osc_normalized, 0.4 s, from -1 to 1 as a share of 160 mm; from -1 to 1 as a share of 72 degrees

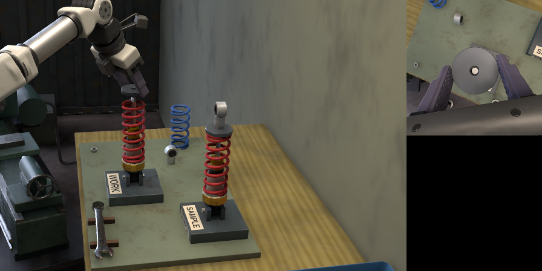R 675 21 293, 37 33 -87, 67 -74 0, 57. Base. Camera 709 -1298 798, 9 90 -43, 100 -8 5

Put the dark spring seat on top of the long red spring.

[0.000, 0.001, -0.058, 0.000, 0.000, 0.000, 0.15, 0.000, 0.000, 0.000]
